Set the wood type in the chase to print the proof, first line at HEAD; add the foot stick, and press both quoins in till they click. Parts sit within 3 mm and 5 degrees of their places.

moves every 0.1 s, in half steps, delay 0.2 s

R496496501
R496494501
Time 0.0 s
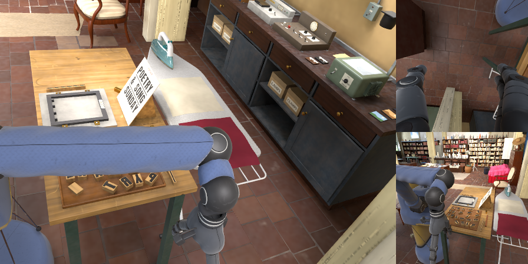C540 R539695354500600500454500589152t500408677i515590678m485590678e425618354

R497488502e510496500
R497478502e509488499
R496470501e509478499
R496462501e509472499
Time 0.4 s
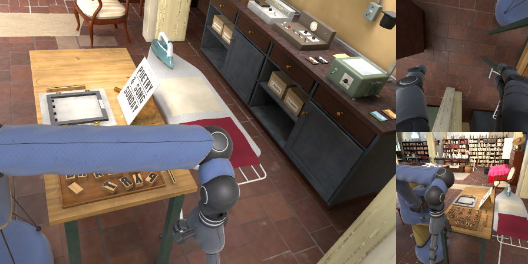C540 R539692354500600500454500589152t500408677i515590678m485590678e425616354

R498454501e511464502
R498446501e512460506
R497444502e510458510
R496450501e509462506
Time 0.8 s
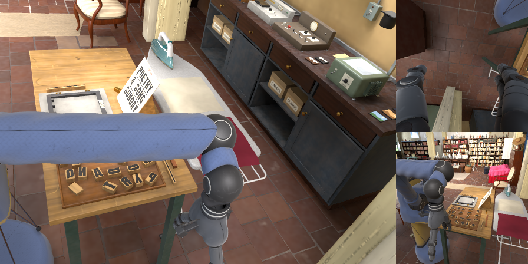C540 R539682354500600500454500589152t500408677i515590678m485590678e426607355

R496454501e510464500
R497456500e510464498
R498452501e511462502
R497454502e510464500
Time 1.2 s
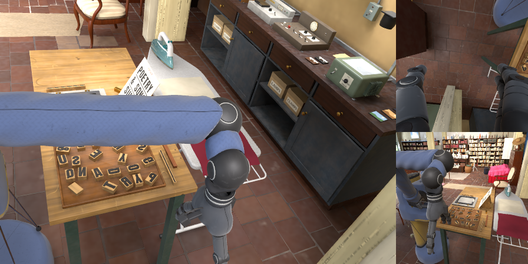C540 R539674354500600500454500589152t500408677i515590678m485590678e426598355

R497454502e510462500
R496452501e510460500
R496450501e510460500
R496450501e510462500
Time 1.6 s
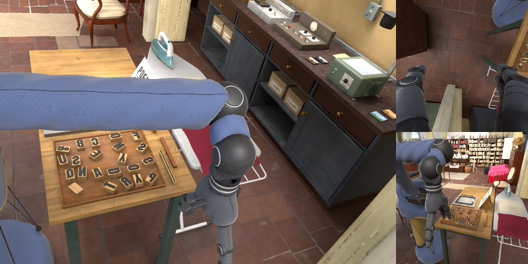C540 R539664354500600500454500589152t500408677i515590678m485590678e426588356

R496454501e510464500
R497458502e510464500
R497456502e510464500
R496452501e511462502
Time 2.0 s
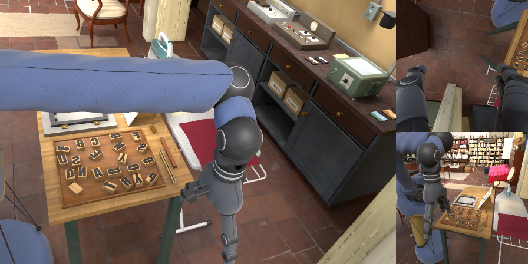C540 R539655354500600500454500589152t500408677i515590678m485590678e425579355

R496452501e510464500
R497454502e510464500
R497456502e512464499
R496456501e512464499
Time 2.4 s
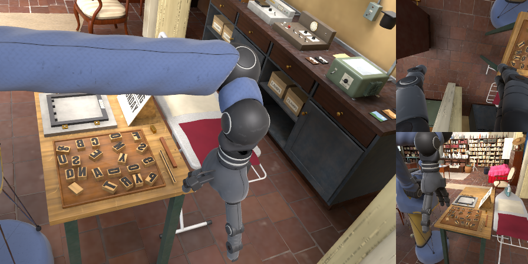C540 R539646354500600500454500589152t500408677i515590678m485590678e425570355

R496454501e510464500
R496454501e510464503
R497456502e511464502
R497456502e512464499
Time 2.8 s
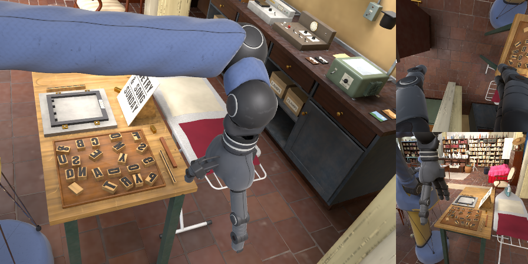C540 R539637354500600500454500589152t500408677i515590678m485590678e425561355

R496458501e512464496
R496464501e511468492
R496472501e510476493
R496482501e510488498
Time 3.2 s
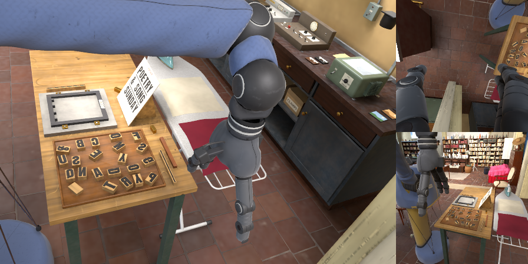C540 R539628354500600500454500589152t500408677i515590678m485590678e425552354

R497490502
R497494502
hold
hold
